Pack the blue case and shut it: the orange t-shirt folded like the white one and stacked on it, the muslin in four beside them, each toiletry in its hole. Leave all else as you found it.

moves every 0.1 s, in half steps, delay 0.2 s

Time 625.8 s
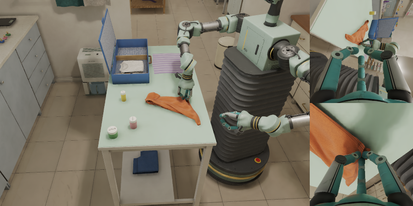C542 R544746538500600500599500514002t500491648i508505648m493505648e545668607 L584719468428537559443420481016t500516647i514492647m487492646e691667433

hold
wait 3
R503482499497500501500t500514493i483489489m515490490
R503468495493500503500t500523486i472483478m526484479
R504452490491500504500t500532477i463477463m536479465
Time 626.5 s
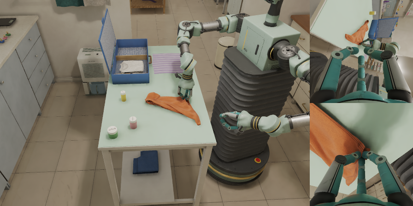C542 R544746538500600500599500514002t500491648i508505648m493505648e545668607 L584719468428537559443420481016t500516647i514492647m487492646e691667433

R506446487488500504500t500532476i462477462m536478463
R508440484488500504500
R509436482487500506500
R510434476485500505500
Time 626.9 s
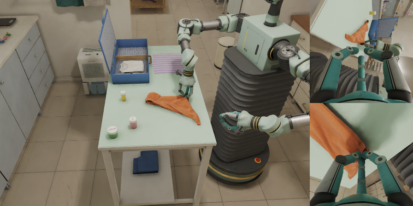C542 R544739536498600495599502514001t500492647i507505648m493505647e545665608 L584719468428537559443420481016t500516647i514492647m487492646e691667433

R512434472484500507500
R514436466484500507500
R515438460485500505500
R519438455488498504500
